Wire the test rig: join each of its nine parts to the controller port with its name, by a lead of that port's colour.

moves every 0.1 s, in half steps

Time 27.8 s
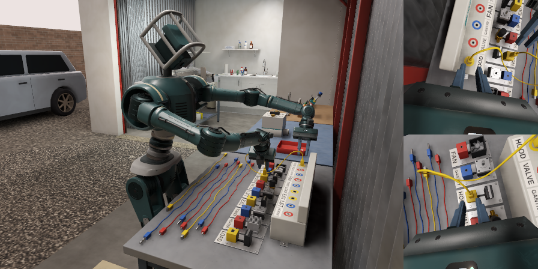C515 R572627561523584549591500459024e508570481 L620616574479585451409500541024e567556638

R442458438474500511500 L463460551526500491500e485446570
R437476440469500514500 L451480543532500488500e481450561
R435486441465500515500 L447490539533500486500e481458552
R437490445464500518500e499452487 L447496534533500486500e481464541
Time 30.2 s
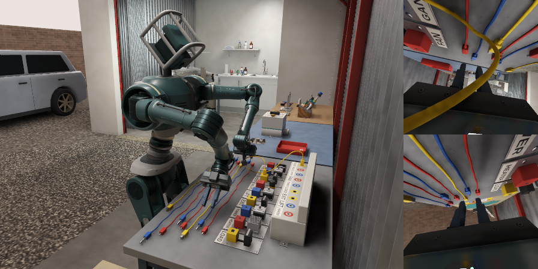C515 R506635487468562428591500459024e504554471 L565636618533562571409501541024e568552632

R488518497 L494518511
R496504502500500500500 L497508503500500500500
R501500502
L500500500
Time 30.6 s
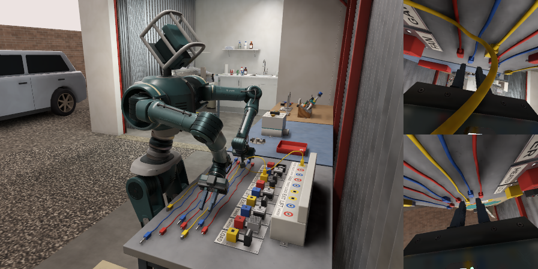C515 R503639486468562428591500459024e504556471 L563639620533561572409500541024e568554632

hold
hold
R494504487500500500497 L506504513500500500497
R491512474 L511512526
R487522464 L515522535
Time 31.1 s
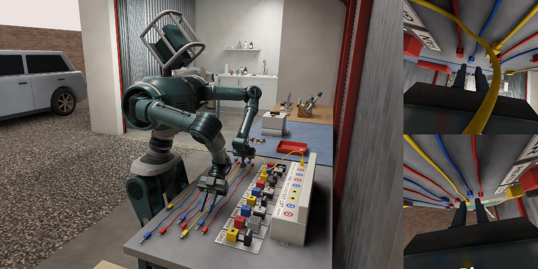C515 R502640484468562428591500459021e503556470 L565640623532561572409500541021e568554634

R486530463 L516528537e491524539
R487530471 L513530529e488536542
R492526482 L509526520e488534533
R498514490 L504514509
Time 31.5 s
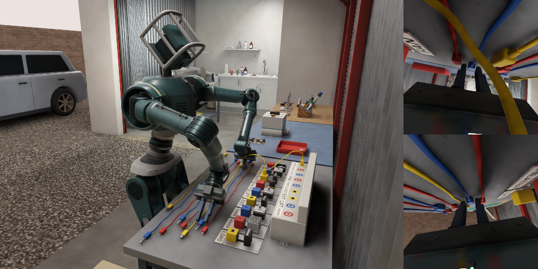C515 R500645478468562428591500459021e500559467 L567646629532561572409500541021e566559641

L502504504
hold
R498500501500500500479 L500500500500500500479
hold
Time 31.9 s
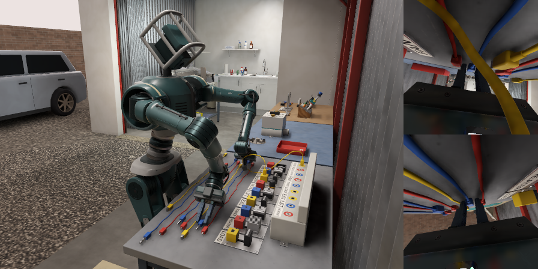C515 R500646477468562428591500459016e500559467 L568647630532561572409500541019e566560642

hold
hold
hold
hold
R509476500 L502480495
